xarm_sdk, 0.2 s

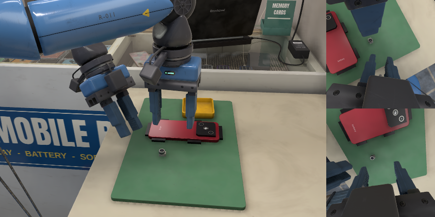R 544 -1 103, 0 0 -100, 97 -24 0, 56. L 454 20 69, 43 -38 -82, -67 -75 -1, 23. Base. Camera 533 -536 438, -1 86 -50, 100 0 -2
right.set_servo_cartesian([543.9, -0.6, 102.7, 179.8, -0.3, 76.2])
right.set_gripper_position(506)
left.set_servo_cartesian([453.7, 20.3, 68.6, -179.3, -35.0, -42.1])
left.set_gripper_position(206)
base.move(0.0, 0.0, 0.0)

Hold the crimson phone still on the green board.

right.set_servo_cartesian([547.0, 0.3, 100.8, 180.0, -0.2, 76.1])
left.set_servo_cartesian([456.6, 21.0, 67.0, -179.5, -34.9, -42.0])
base.move(27.0, 1.8, 2.5)
